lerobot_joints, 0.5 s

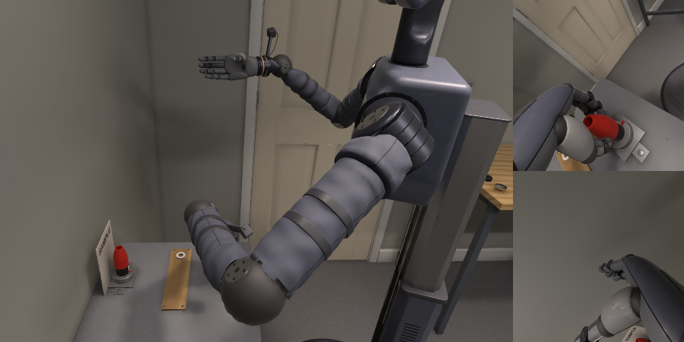R joints 22 49 -6 124 -112 35 -78, 543 -178 516, 27 95 17, 95 -23 -20, 96, tips 15 -12 123, 21 106 124, 4 106 125, -13 107 122, -28 104 102. L joints 43 50 -74 105 85 -51 -51, 400 127 77, 0 0 -100, 4 100 0, 29, tips 14 -25 124, 24 -70 125, 6 -68 125, -10 -43 56, -22 -42 51. Torso joints 859. Base. Camera 144 831 741, 22 -85 -47, -96 -28 6
{"right_j1.pos": 22.3, "right_j2.pos": 48.5, "right_j3.pos": -6.4, "right_j4.pos": 123.8, "right_j5.pos": -111.9, "right_j6.pos": 35.2, "right_j7.pos": -77.5, "right_grip.pos": 100, "right_thumb_x.pos": 14.9, "right_thumb_y.pos": -12.1, "right_thumb_z.pos": 123.1, "right_index_x.pos": 21.1, "right_index_y.pos": 105.7, "right_index_z.pos": 124.2, "right_middle_x.pos": 3.9, "right_middle_y.pos": 106.3, "right_middle_z.pos": 125.3, "right_ring_x.pos": -12.6, "right_ring_y.pos": 106.7, "right_ring_z.pos": 121.6, "right_little_x.pos": -28.1, "right_little_y.pos": 104.4, "right_little_z.pos": 102.2, "left_j1.pos": 43.1, "left_j2.pos": 50.2, "left_j3.pos": -73.7, "left_j4.pos": 105.3, "left_j5.pos": 84.6, "left_j6.pos": -50.5, "left_j7.pos": -50.8, "left_grip.pos": 31, "left_thumb_x.pos": 14.3, "left_thumb_y.pos": -24.6, "left_thumb_z.pos": 124.0, "left_index_x.pos": 23.9, "left_index_y.pos": -69.6, "left_index_z.pos": 125.3, "left_middle_x.pos": 5.5, "left_middle_y.pos": -68.2, "left_middle_z.pos": 124.7, "left_ring_x.pos": -10.4, "left_ring_y.pos": -43.0, "left_ring_z.pos": 55.8, "left_little_x.pos": -21.8, "left_little_y.pos": -41.5, "left_little_z.pos": 50.8, "t1.pos": 859.4, "forward.pos": 0.0, "left.pos": 0.0, "turn_left.pos": 0.0}

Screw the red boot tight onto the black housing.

{"right_j1.pos": 22.5, "right_j2.pos": 48.5, "right_j3.pos": -6.4, "right_j4.pos": 124.0, "right_j5.pos": -112.1, "right_j6.pos": 35.4, "right_j7.pos": -77.3, "right_grip.pos": 100, "right_thumb_x.pos": 14.9, "right_thumb_y.pos": -12.0, "right_thumb_z.pos": 123.1, "right_index_x.pos": 21.1, "right_index_y.pos": 105.6, "right_index_z.pos": 124.3, "right_middle_x.pos": 3.9, "right_middle_y.pos": 106.3, "right_middle_z.pos": 125.3, "right_ring_x.pos": -12.6, "right_ring_y.pos": 106.7, "right_ring_z.pos": 121.6, "right_little_x.pos": -28.2, "right_little_y.pos": 104.3, "right_little_z.pos": 102.2, "left_j1.pos": 54.5, "left_j2.pos": 34.4, "left_j3.pos": -80.3, "left_j4.pos": 87.4, "left_j5.pos": 97.8, "left_j6.pos": -85.3, "left_j7.pos": -104.4, "left_grip.pos": 15, "left_thumb_x.pos": 16.0, "left_thumb_y.pos": -35.1, "left_thumb_z.pos": 122.2, "left_index_x.pos": 22.9, "left_index_y.pos": -62.1, "left_index_z.pos": 124.3, "left_middle_x.pos": 6.5, "left_middle_y.pos": -62.0, "left_middle_z.pos": 124.0, "left_ring_x.pos": -10.2, "left_ring_y.pos": -42.5, "left_ring_z.pos": 56.0, "left_little_x.pos": -21.4, "left_little_y.pos": -41.3, "left_little_z.pos": 51.1, "t1.pos": 858.6, "forward.pos": -0.1, "left.pos": 0.0, "turn_left.pos": 0.0}
